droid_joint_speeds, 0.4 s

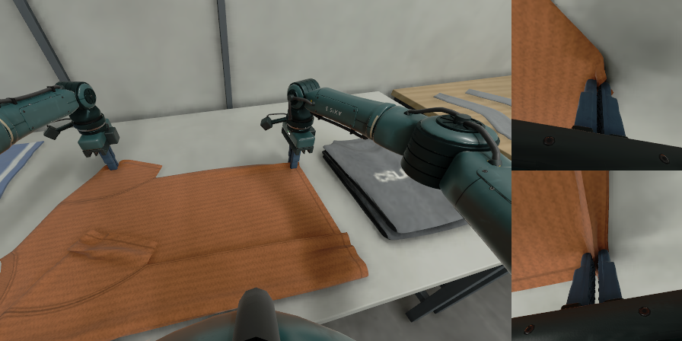R joints 85 9 -92 42 -90 84 -71, 617 -109 834, 0 1 -100, 97 25 0, 6. L joints 88 36 -102 37 98 -81 -75, 608 418 835, 0 2 -100, 97 25 1, 3. Torso joints 324. Base. Head 0 42. Camera 112 0 1259, 74 0 -67, 0 -100 0

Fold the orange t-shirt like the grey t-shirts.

[0.08, 0.24, 0.01, 0.48, -0.07, -0.11, 0.24, 0.94, 0.25, 0.33, 0.03, 0.66, -0.15, -0.01, 0.33, 0.99, 0.001, 0.000, 0.000, 0.000, 0.00, 0.00]
